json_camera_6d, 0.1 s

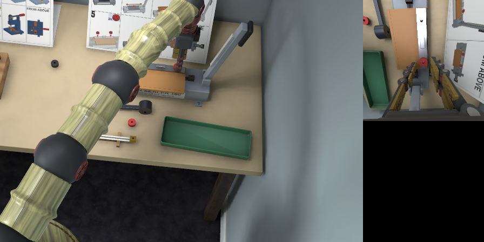R -8 -197 1901, -11 49 86, 6 -86 50, 38. Camera 1665, 11 -49 -86
{"arm": {"position": [-0.008, -0.197, 1.901], "rotation": [-0.992, -0.107, -0.071, 0.058, -0.864, 0.500], "gripper": 0.038}}

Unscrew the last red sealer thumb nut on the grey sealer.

{"arm": {"position": [-0.009, -0.190, 1.912], "rotation": [-0.992, -0.107, -0.071, 0.057, -0.864, 0.501], "gripper": 0.038}}
